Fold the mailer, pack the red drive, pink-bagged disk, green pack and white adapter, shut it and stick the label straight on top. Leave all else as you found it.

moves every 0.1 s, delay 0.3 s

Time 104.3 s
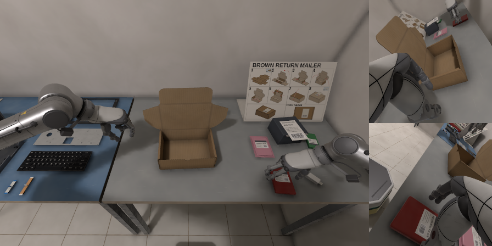C547 R598659323497600500401497511094t510497634i525606636m507608635r489543571e649587244 L445622347508600503407508464019t514474634i517424636m507453580r489456571e356578276 E500547

Rt501506500i500494500m500495500
Rt501506500m500495500
R500500499t501507500i500495500m500495500
Rt501507500i500495500m500495500
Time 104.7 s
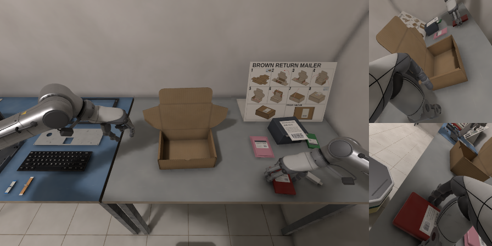C547 R598661323498600500401498511085t510500633i525600635m507602635r489543571e649588244 L445622347508600503407508464019t514474634i517424636m507453580r489456571e356578276 E500547

Rt501507500i500495500m500495500
Rt501507501i500495500m500495500
Rt500502501i501500500m500495500
Rt501509501i500497500m500498500
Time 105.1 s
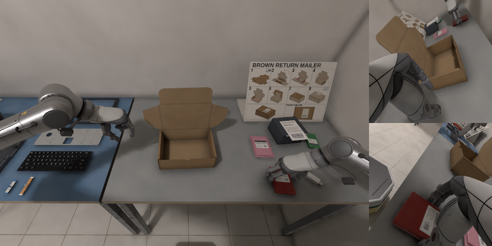C547 R598661323498600500401498511075t511505633i525595635m507595635r489543571e649588244 L445622347508600503407508464019t514474634i517424636m507453580r489456571e356578276 E500547

Rt501516500i500494500m500496500r500500497
Rt502522499i499491500m500493499
Rt501521499r500500497
R499500499t501521499i499491500m499492499r500500497
R499496499t501521499r500500497
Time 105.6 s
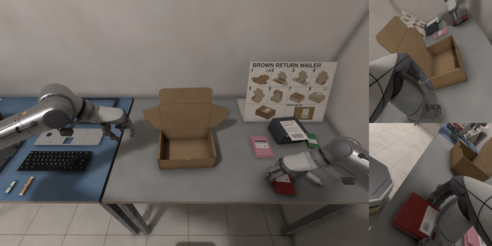C547 R598661323498600500401498511072t511506634i526594635m507594635r489543569e649588244 L445622347508600503407508464019t514474634i517424636m507453580r489456571e356578276 E500547

R499491499t501520499r500500497
R500484499t501520499r500501497
R500480498t501520499r500501497
R500478499t501520499r500501497
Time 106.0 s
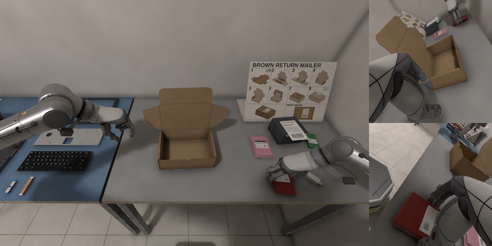C547 R598660323498600500401498511071t511507634i525594635m507594635r489543565e649587243 L445622347508600502407508464019t514474634i517424636m507453580r489456571e356578276 E500547

R499480499t501520499
R500487500t501520499r500501498
R500495499t501520499
Rt501520499r499502499
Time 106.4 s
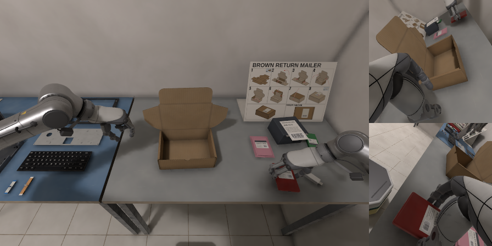C547 R598651323498600500401498511071t511507634i525594635m507594635r489545562e651581243 L445622347508600503407508464019t514474634i517424636m507453580r489456571e356578276 E500547

R499499499t501520499
Rt501520499m500491499
Rt500520499
R495488501t500520499
R485468504500499500500t500520499
R474460508t500520499
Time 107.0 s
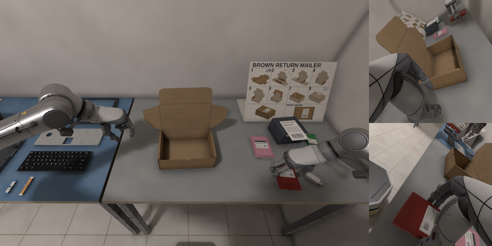C547 R598650323498600500401498511071t511507634i525594635m507594635r488547560e651581243 L445622347508600503407508464019t514474634i517424636m507453580r489456571e356578276 E500547

R466467512500498500500t500520499
R459480515t500520499
R453490518500499500500t500520499
R451495520500498500500t500520499
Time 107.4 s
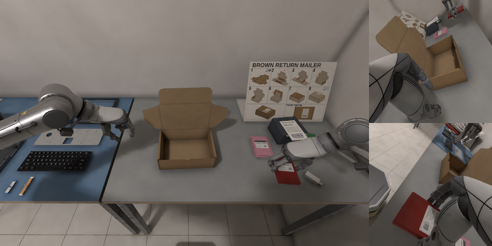C547 R590638326498600500400498510071t511507634i525594635m507594635r488547560e651578250 L445622347508600503407508464019t514474634i517424636m507453580r489456571e356578276 E500547

R450496520t500520499m500492499
R450497520501499501500t500520499
R449497519t500520499
R450496519501499501500t500520499
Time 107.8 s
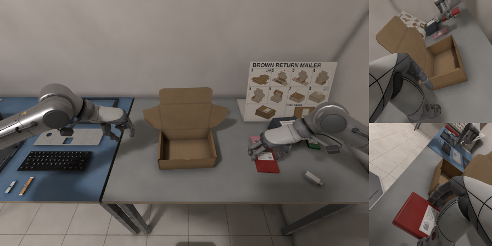C547 R570634334498600499400499507071t511507634i525594635m507594635r488547560e643588267 L445622347508600502407508464019t514474634i517424636m507453580r489456571e356578275 E500547

R450496520501498501500t500520499
R450497520t500520499
R450497520501499500500t500520499
R450496519501498500500t500520499
